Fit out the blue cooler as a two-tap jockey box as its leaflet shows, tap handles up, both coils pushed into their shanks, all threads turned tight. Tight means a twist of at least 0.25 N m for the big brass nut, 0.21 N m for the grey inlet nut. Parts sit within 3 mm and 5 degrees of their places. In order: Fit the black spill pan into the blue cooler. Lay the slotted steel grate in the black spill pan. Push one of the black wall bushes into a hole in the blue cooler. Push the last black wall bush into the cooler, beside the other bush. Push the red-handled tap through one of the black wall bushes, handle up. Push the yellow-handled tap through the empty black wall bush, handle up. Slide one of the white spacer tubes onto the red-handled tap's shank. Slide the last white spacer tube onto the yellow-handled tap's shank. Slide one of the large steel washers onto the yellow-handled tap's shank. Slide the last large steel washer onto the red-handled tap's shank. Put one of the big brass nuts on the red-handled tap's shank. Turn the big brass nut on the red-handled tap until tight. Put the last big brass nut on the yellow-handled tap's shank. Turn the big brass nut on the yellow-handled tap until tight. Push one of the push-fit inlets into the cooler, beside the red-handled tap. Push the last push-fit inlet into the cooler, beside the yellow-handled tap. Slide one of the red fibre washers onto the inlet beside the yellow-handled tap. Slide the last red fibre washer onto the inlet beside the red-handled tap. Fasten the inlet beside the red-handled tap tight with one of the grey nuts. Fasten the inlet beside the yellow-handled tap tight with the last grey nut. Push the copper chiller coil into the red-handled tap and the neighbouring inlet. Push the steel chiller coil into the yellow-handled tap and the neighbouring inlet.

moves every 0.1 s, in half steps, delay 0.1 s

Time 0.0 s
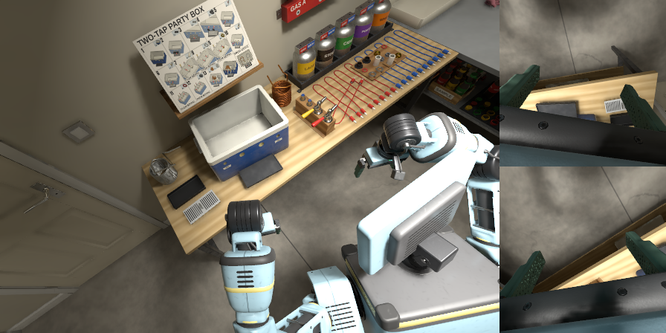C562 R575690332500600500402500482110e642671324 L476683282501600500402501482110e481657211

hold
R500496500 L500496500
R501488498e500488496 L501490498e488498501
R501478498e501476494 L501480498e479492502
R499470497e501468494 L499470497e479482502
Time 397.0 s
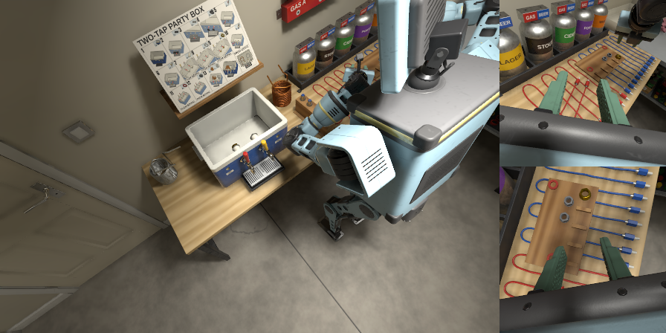C562 R659724524539577550584492447046e704658466 L594692460532535588593504464040e517716386

R558572570529506485500
R558570570528506486503
R557568572530506487500
R558570570528504486500e467546520
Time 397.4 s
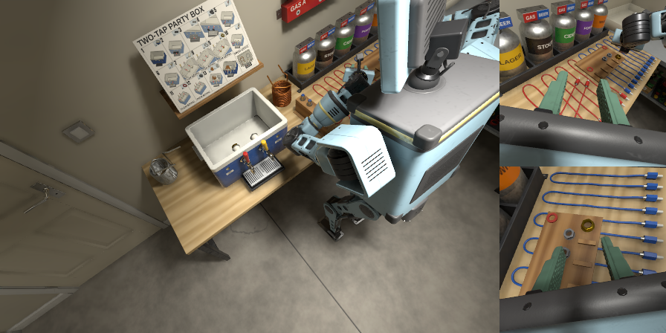C562 R672739540549561562580495441049e699665470 L594692460532535588593504464040e517716386

R556570570528504486500
R556568565527506488500
R543554555522504490500
R531540538517502492503
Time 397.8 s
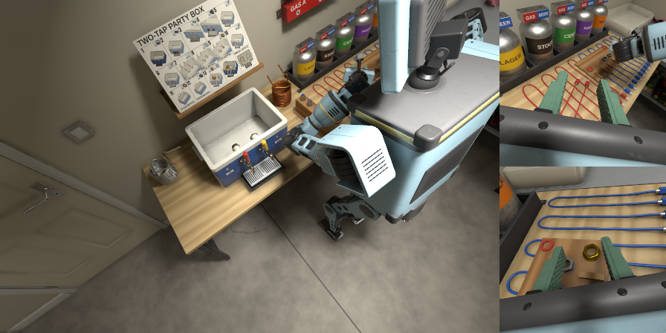C562 R684753554557542570578499437049e690675474 L594693461532535588593504464040e517716386

R516522518
R505508504503500499500
hold
hold
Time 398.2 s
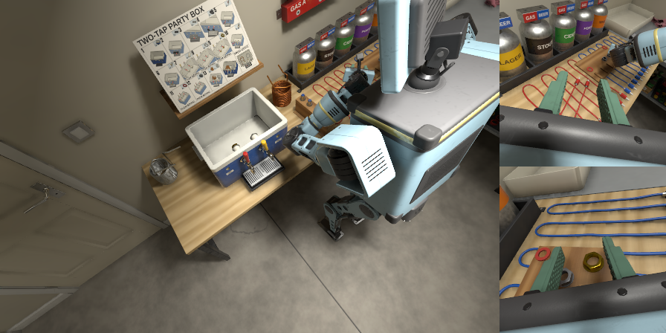C562 R685755556558539571578500437052e687678475 L594692460532535588593504464040e517716386

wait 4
R498502499
hold
hold
hold
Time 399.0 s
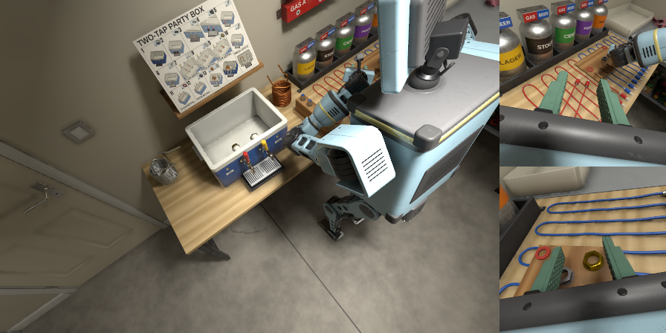C562 R685755556558540571578500437052e687678475 L594692460532535588593504464040e517716386

R502502501500492500500
R505504502500482500500
R510506502501472498500e540500479
R508506502501466498500e547498475
R508506502500464500500
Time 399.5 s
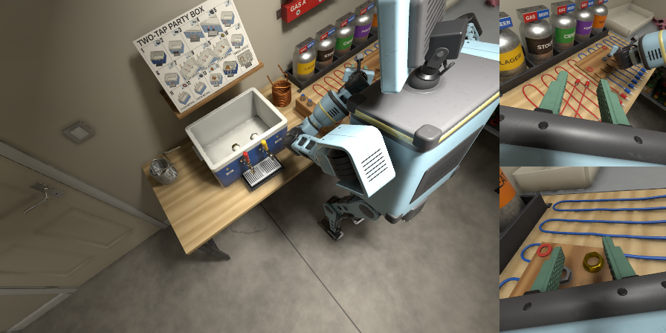C562 R687756556544539581588500452052e694677471 L594692460532535588593504464040e517716386

R505504502500464500500
R506504501500464500500
R509506500500464500500
R509508500500464500500
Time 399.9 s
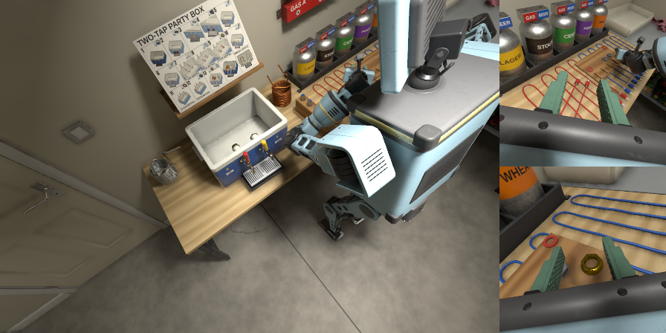C562 R688757556524539589597500474052e702676466 L594692460532535588593504464040e517716386

R506510501500466500496
R504520511500472500500
R504534520500480500497
R500540520500488500500
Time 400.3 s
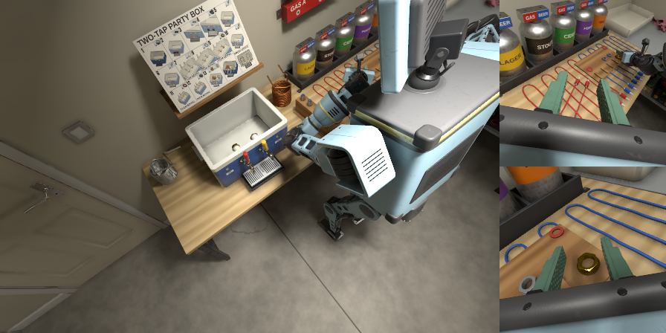C562 R689760558504539592600500496045e703678465 L594692460532535588593504464040e517716386

R499536513
R499526506
R500518504
R499510502
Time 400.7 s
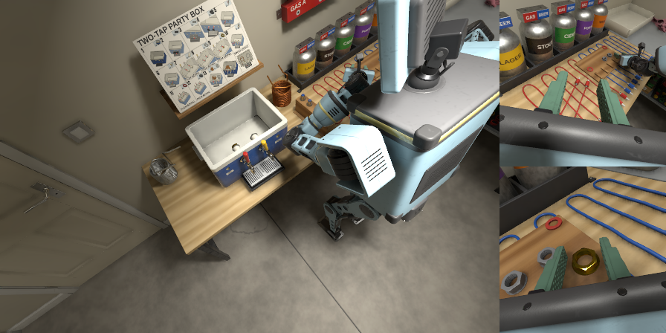C562 R689767560500539592600500500045e699683467 L594692460532535588593504464040e517716386

hold
hold
R500500500500500500460
R500500500500500500460
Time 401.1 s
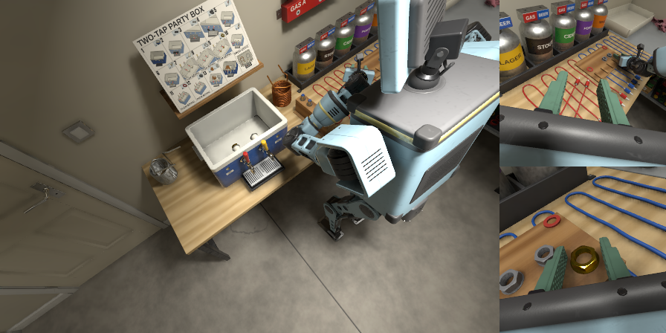C562 R689768561501539592600500500038e698683467 L594692460532535588593504464040e517716386

R500500500500500500462
hold
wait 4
R501494498
R501480498498500499500
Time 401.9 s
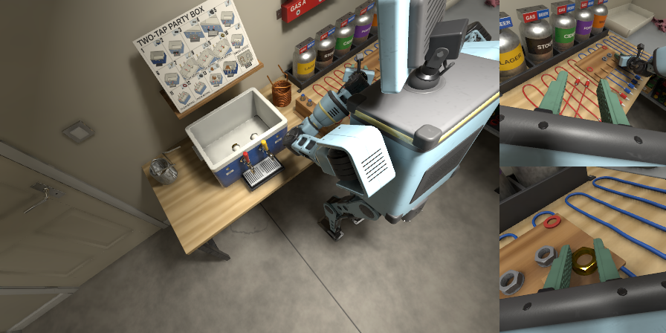C562 R689768560500539592600500500030e699683467 L594693460532535588593504464040e517716386

R498454499496502500500
R492436494492504498500
R478444481483506499500
R466462469472510498500
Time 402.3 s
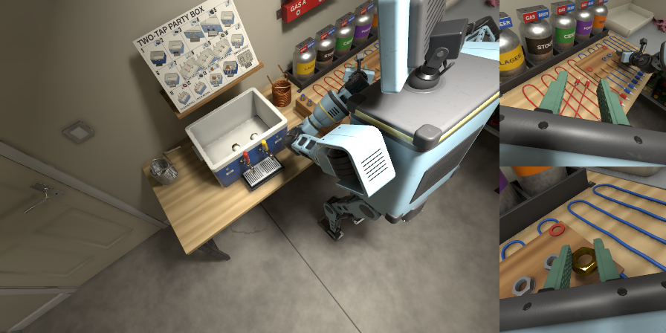C562 R688758559503543590600499497030e706674463 L594692460532535588593504464040e517716386

R459474464467510496500
R456478462462512496500
R453480459460512495500
R451478453458514496500
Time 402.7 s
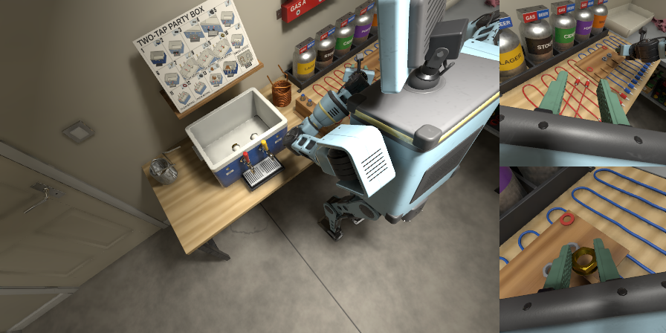C562 R678752551510564576599496490030e709668462 L594692460532535588593504464040e517716386

R445476446453516496500e485488513
R437470440447516496500
R432466432444518497500
R429458430444518498500
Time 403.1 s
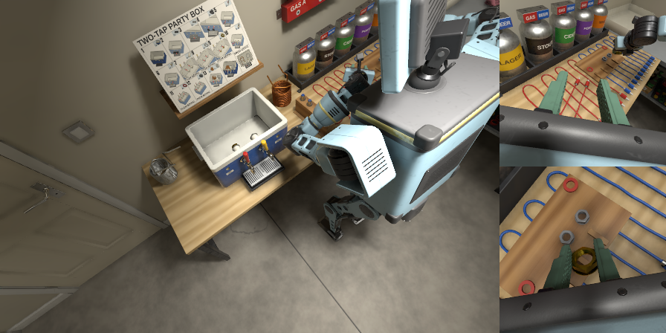C562 R664745537520588543597487481030e704665466 L594692460532535588593504464040e517716386

R430450426444518503500
R431440425444520507500
R433430421446522513500
R434422419452520518500e479476512
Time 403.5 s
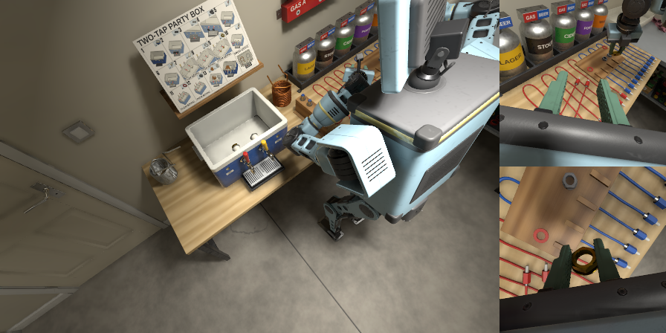C562 R651734523518598507596484475030e697661471 L594693460532535588593504464040e517716386

R434416417458518525500e497478501
R430416417464514530500e510484493
R426422418473508536500e516490490
R418428419482500540500
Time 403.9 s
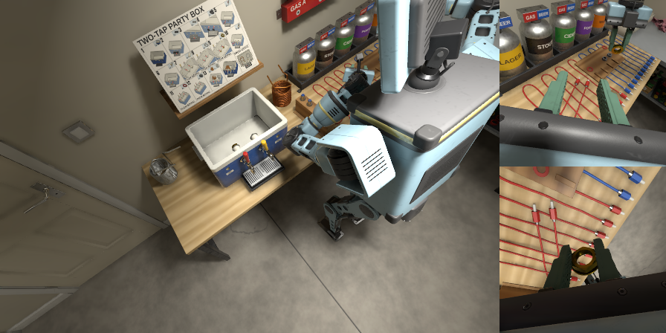C562 R634714503494597477595498469030e698657470 L594693460532535588593504464040e517716386

R413438421491492544500
R409444421496488547500
R407446420499486550500
R410450423502486549500
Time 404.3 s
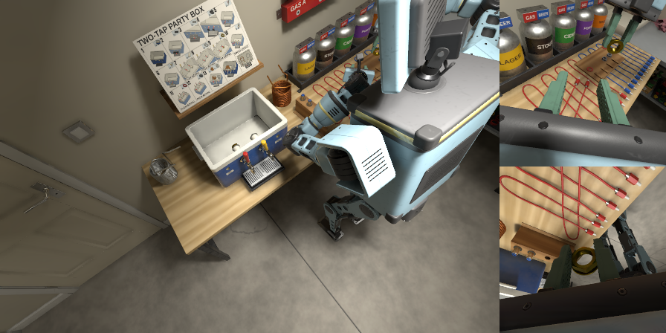C562 R617703488468591472594525475030e702657467 L594693460532535588593504464040e517716386

R427458438501490540500e507498494
R449470457503492528500e503494497
R472486479502496514500
hold
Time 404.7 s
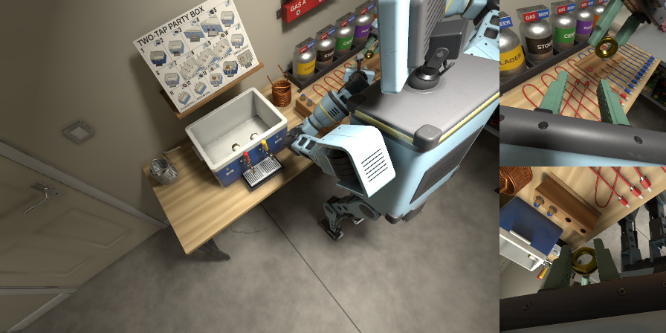C562 R603695476448580471585549484030e703657466 L594693460532535588593504464040e517717386

R499500502
hold
hold
hold
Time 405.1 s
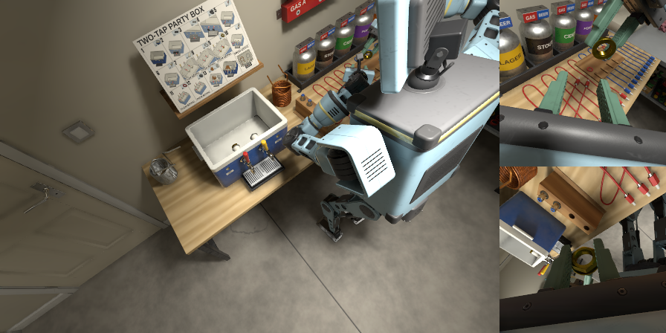C562 R603695476448580471585550483030e703657466 L594692460532535588593504464040e517717386

B501502503
B502506512
B503511524
B505517536
B506522547
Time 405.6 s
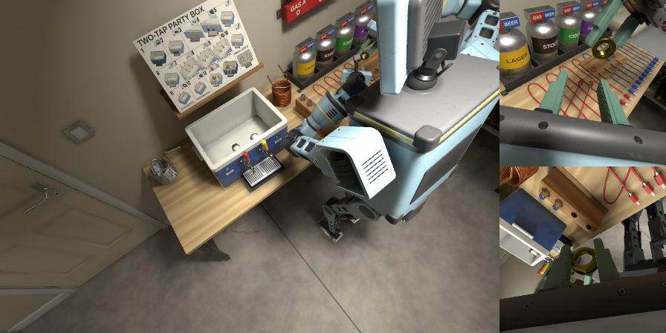C562 R594695475449580468586550487030e692657471 L587693459528535589595504469040e511717379

B507526557
B508530564
B508533570
B509535574
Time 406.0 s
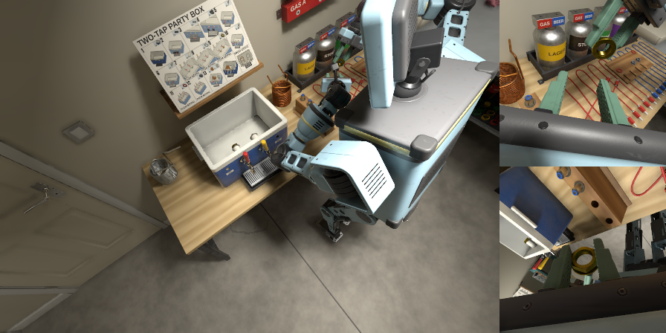C562 R563695467456580459587549503030e658657481 L558693450512535593599504486040e497717357

B509536578
B509536579
B509535577
B508534574
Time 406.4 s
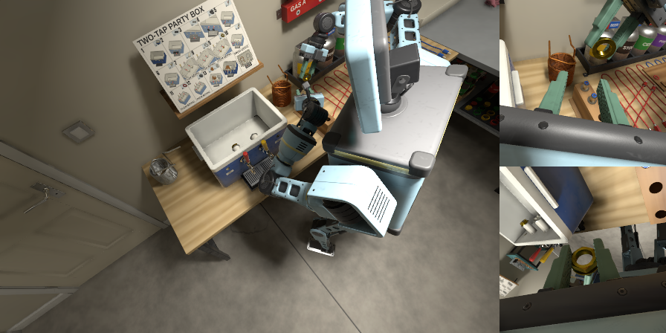C562 R519695446468580449583549525030e613657485 L519693428487535593599504512040e486717326

B508532568
B507529562
B507525554
B506520544
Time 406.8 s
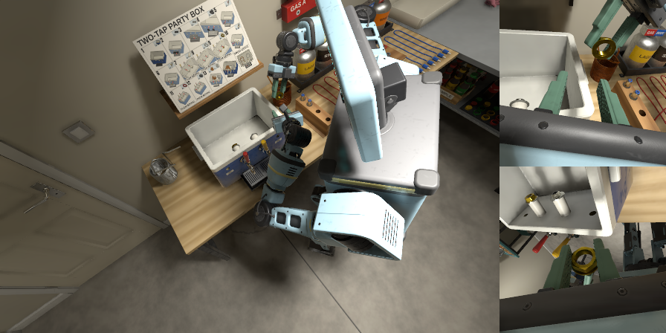C562 R492695423478580444577549541030e577657479 L496692406470535589595504531040e482717300

B504515532
R503500503497500501500 B503509521
B501504509
hold
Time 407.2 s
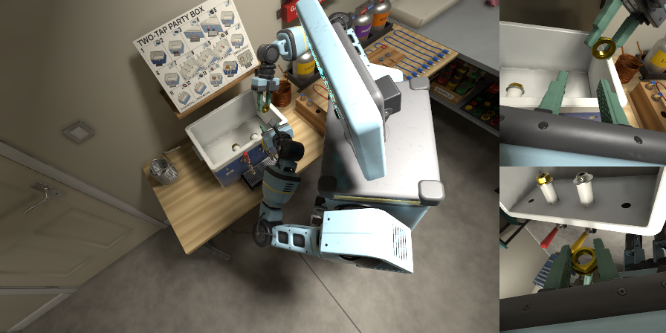C562 R484695414482580442574550545030e565657476 L488692397464535587593504537040e482717290

hold
hold
hold
hold
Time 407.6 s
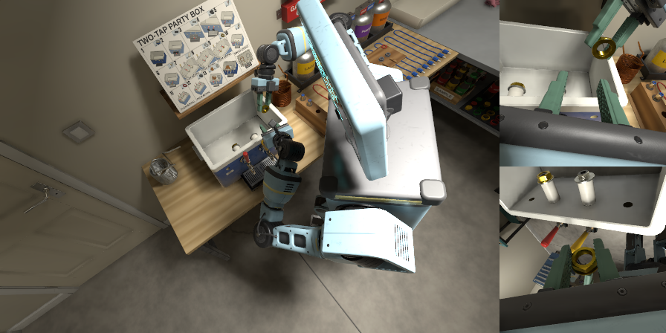C562 R484695415481579442574550545030e565657476 L489692397464535586593504537040e482717290

hold
R500500500
hold
hold
R476532500 L506478478503492497500
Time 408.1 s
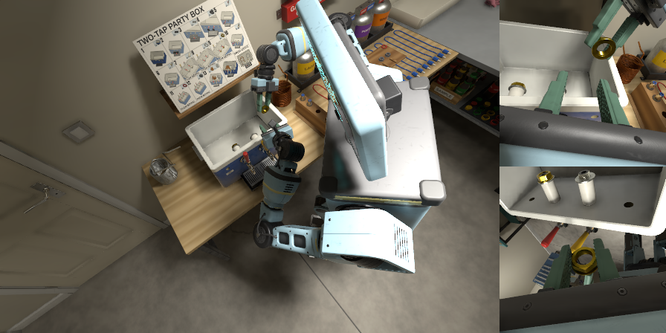C562 R484695414482579442574550545030e565657476 L489692397464535586593504537040e482717290

R452564500 L508458453506486496500
R443578500 L495462425507484494500
R440576501502500501500 L478480404504482495503e497512448
R441576499 L478530418501486498500e514532427
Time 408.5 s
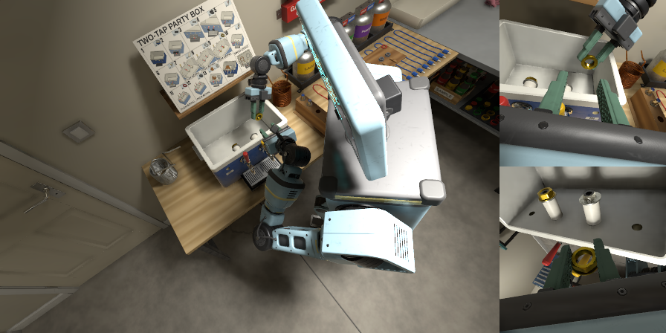C562 R471712415482580442574550546030e554660474 L487686380454532583587499549044e482718285

R447570500 L488580448500490500500e534548416
R468546503 L499612482498494499500e548552425
L509618504497496501500e554546445
R500500500 L513620515e554542459
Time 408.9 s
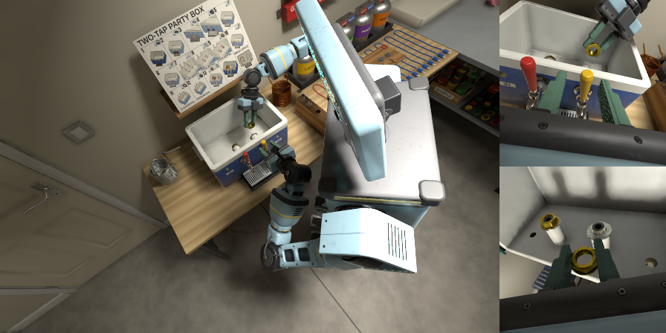C562 R466719415482580443574550546030e547663472 L487709378451533580585499552043e491728270

R503500499500498500500 L515618516497498501500
L512596512
L507568510
L505538504
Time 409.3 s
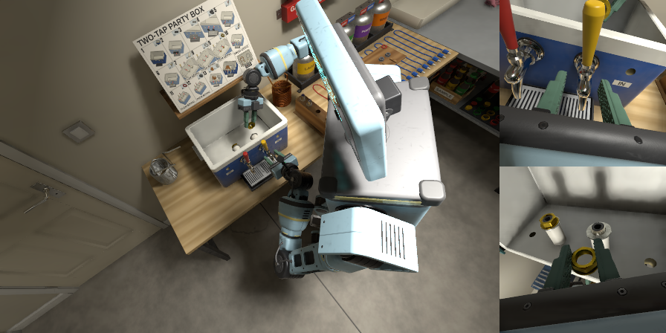C562 R466719415482580442573550546030e547663472 L489728380450534580585500553043e499734265

L502512501
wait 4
L500498500
hold
hold
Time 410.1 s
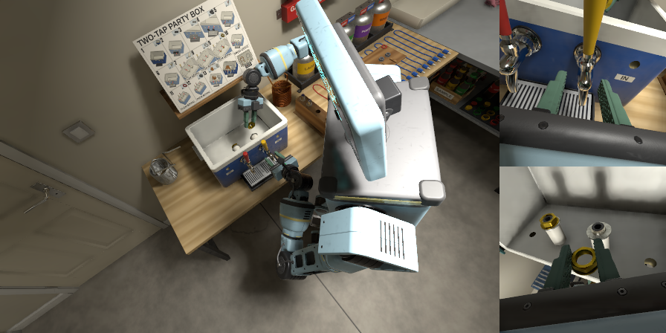C562 R466719415482580442573550546030e547663472 L489728380450534580585500553043e500734264

hold
L492502518506500492496
L485504533510500483493
L482508536510500483500
L483508532508500488497
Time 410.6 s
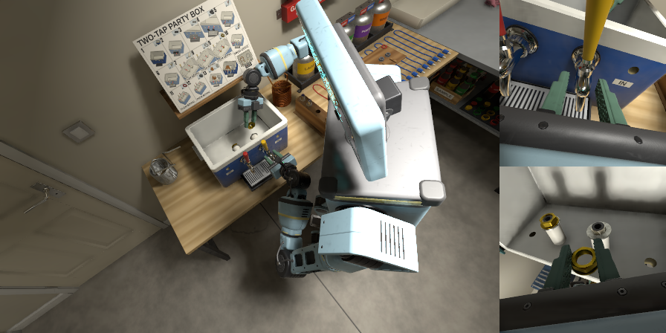C562 R466719415482580442573550546030e547663472 L487728385453534581584491553036e499734268

R500500500 L486508526505500494500
L491508520
L495504511
hold
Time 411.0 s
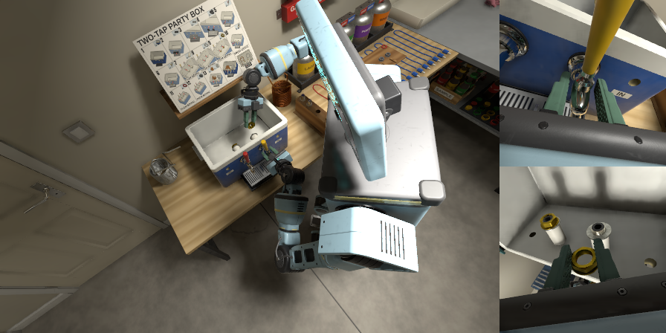C562 R466719415482580442573550546030e547663472 L484730390455534582584485552033e499734271

L498500499
L498500499500500500466
hold
hold
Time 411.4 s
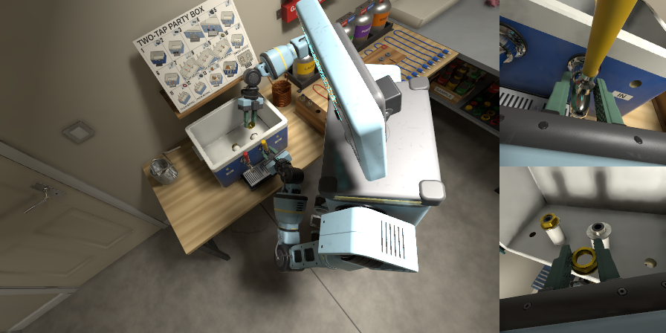C562 R466719415482580442573550546030e547663472 L484730390455534582584486552023e499734271

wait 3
L502500501499500502500
L502500501495500506500
L500500500493500510500
L500500500492500514500
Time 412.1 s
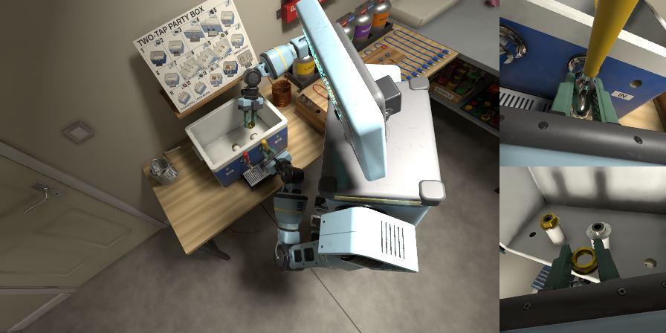C562 R466719415482580442573550546030e547663472 L484730390453534581584491553023e498733272

L499500502492500514500
L498500505493500510500
L496500509
L500500500500500500500
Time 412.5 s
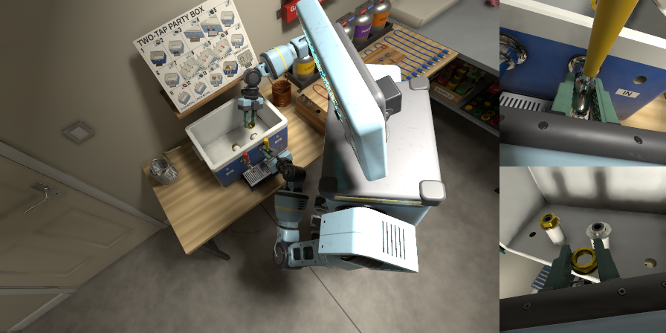C562 R466719414482580442573550546030e547663472 L484730390450534580585499553023e498733273

hold
hold
hold
hold
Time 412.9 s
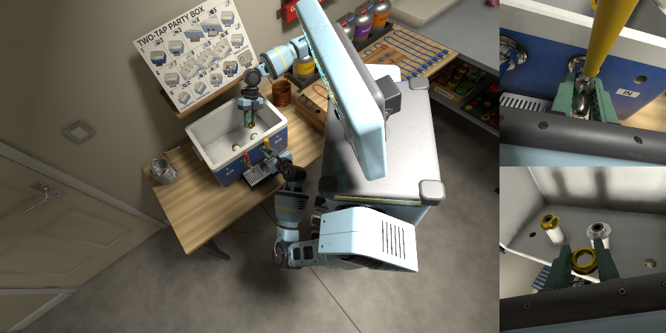C562 R466719415482580442573550546030e547663472 L484730390450534580585499553023e498733273

hold
R496524505 L500500500499500502500
R494546508502502501500
R491556509
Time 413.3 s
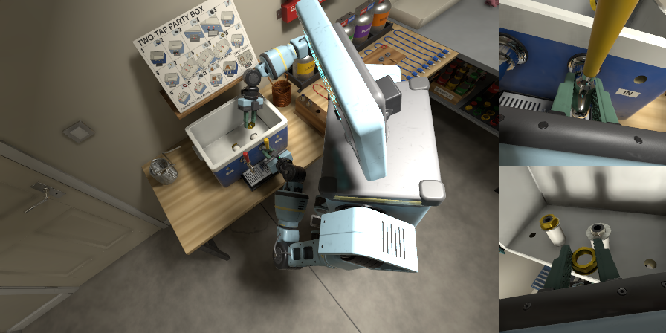C562 R465723415482580442573550546030e546665472 L484730390450534580585499553023e498733273

R492552507501502503500
R497544501
R502532495
R502516495
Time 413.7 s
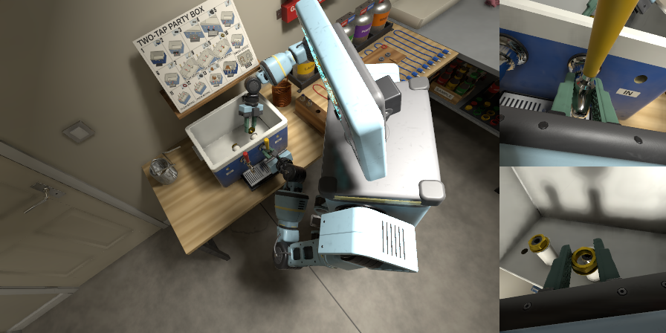C562 R464734416481580443573550546030e545669471 L484730390450534580585500553023e498733273

hold
R502500501
hold
hold
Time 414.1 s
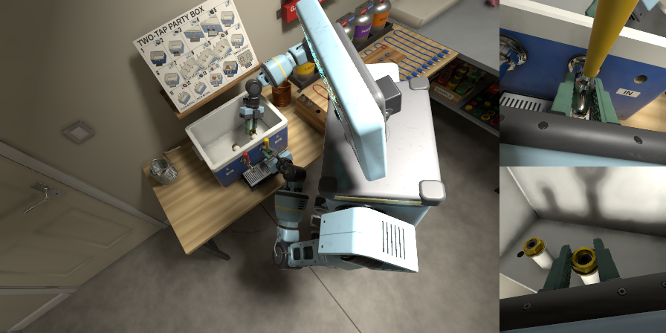C562 R465734416481580443573550546030e545669471 L484730390450534580585500553023e498733273

hold
R499500497
R497502497502500501500
R495506496
R495506496
R499506493
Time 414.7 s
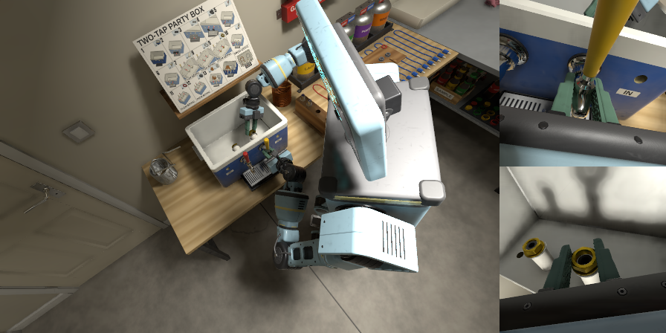C562 R464735415480580444573550546030e544669471 L484730390450534580585499553023e498733273

R502502492e496492498
R503500493
R505498494
R505500494
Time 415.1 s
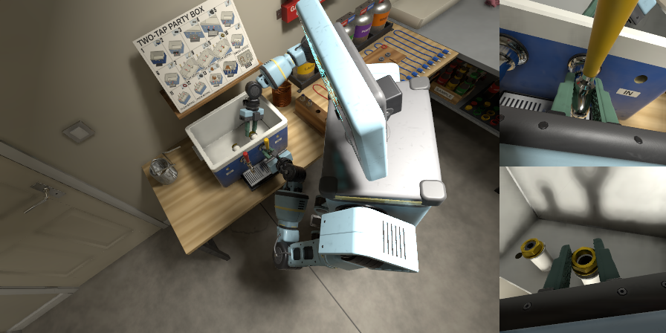C562 R464736414480580444573550546030e543668471 L484730390450534580585500553023e498733272

R500500500 L500500500
hold
hold
hold
